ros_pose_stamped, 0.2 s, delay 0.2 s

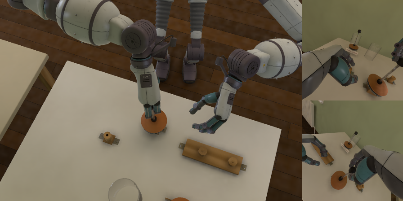R 735 -61 1050, 0 0 -100, 99 17 0, 17, tips 21 39 152, 33 78 154, 8 76 153. L 735 95 951, 22 -72 -66, -96 -29 -1, 36, tips 21 -29 153, 30 -86 154, 6 -86 154. Base. Camera 1139 17 2011, -40 -8 -92, -11 99 -4
right_pose: {position: {x: 0.7352, y: -0.0610, z: 1.0498}, orientation: {x: 0.644, y: 0.765, z: -0.001, w: 0.000}}
right_gripper: {position: 0.0170}
right_thumb: {thumb_x: 0.0212, thumb_y: 0.0393, thumb_z: 0.1523}
right_index: {index_x: 0.0334, index_y: 0.0775, index_z: 0.1544}
right_middle: {middle_x: 0.0081, middle_y: 0.0759, middle_z: 0.1534}
left_pose: {position: {x: 0.7355, y: 0.0954, z: 0.9512}, orientation: {x: 0.730, y: -0.545, z: 0.333, w: 0.243}}
left_gripper: {position: 0.0364}
left_thumb: {thumb_x: 0.0213, thumb_y: -0.0294, thumb_z: 0.1530}
left_index: {index_x: 0.0297, index_y: -0.0859, index_z: 0.1543}
left_middle: {middle_x: 0.0056, middle_y: -0.0864, middle_z: 0.1545}
base: {forward: 0.0000, left: 0.0000, turn_left: 0.000}

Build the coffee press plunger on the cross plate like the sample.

right_pose: {position: {x: 0.7358, y: -0.0595, z: 1.0499}, orientation: {x: 0.864, y: 0.504, z: -0.003, w: -0.001}}
right_gripper: {position: 0.0018}
right_thumb: {thumb_x: 0.0241, thumb_y: 0.0627, thumb_z: 0.1445}
right_index: {index_x: 0.0314, index_y: 0.0634, index_z: 0.1496}
right_middle: {middle_x: 0.0079, middle_y: 0.0654, middle_z: 0.1495}
left_pose: {position: {x: 0.7354, y: 0.0956, z: 0.9513}, orientation: {x: 0.730, y: -0.545, z: 0.333, w: 0.243}}
left_thumb: {thumb_x: 0.0212, thumb_y: -0.0301, thumb_z: 0.1525}
left_index: {index_x: 0.0302, index_y: -0.0861, index_z: 0.1544}
left_middle: {middle_x: 0.0057, middle_y: -0.0864, middle_z: 0.1544}
base: {forward: 0.0002, left: -0.0001, turn_left: 0.000}
